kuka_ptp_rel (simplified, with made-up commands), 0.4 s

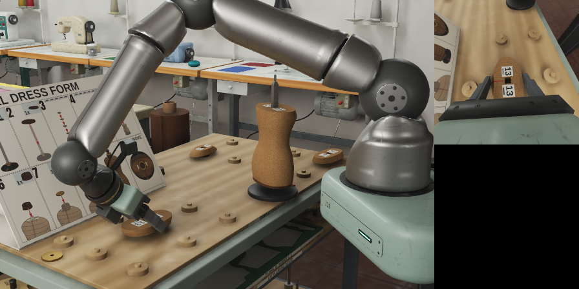R joints 34 62 33 94 -57 84 -6, 452 -188 32, -58 -41 -71, -58 82 0, 70. Torso joints 571. Base. Camera 580 881 492, -24 -93 -27, -97 25 -1

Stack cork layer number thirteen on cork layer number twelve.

PTP_REL {A1 0.27, A2 -1.12, A3 0.30, A4 0.24, A5 0.84, A6 0.60, A7 -0.30}
GRIP(61.9)
